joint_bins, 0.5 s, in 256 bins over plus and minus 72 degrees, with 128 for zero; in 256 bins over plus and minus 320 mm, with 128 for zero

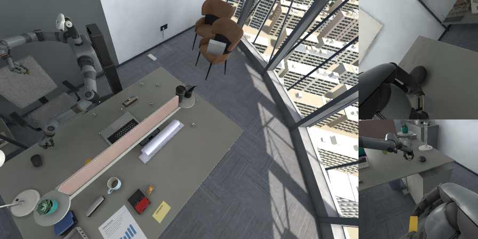R joints 71 54 -46 90 120 -82 6, 543 -58 272, -56 18 -81, 49 86 -14, 12, tips 17 27 124, 25 65 125, 6 45 64, -14 43 57. L joints 19 79 -31 80 56 -36 18, 610 615 62, 9 24 -97, -99 -9 -11, 11, tips 15 -27 123, 25 -65 124, 6 -44 66, -13 -41 58. Torso joints 565. Base. Camera 66 1493 1358, -35 -38 -86, -84 54 10

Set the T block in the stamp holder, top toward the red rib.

128 128 128 128 128 128 128 0 128 128 128 128 128 128 128 128 128 128 128 128 125 140 133 141 172 132 76 0 128 128 128 128 128 128 128 128 127 128 128 128 128 128 128 128
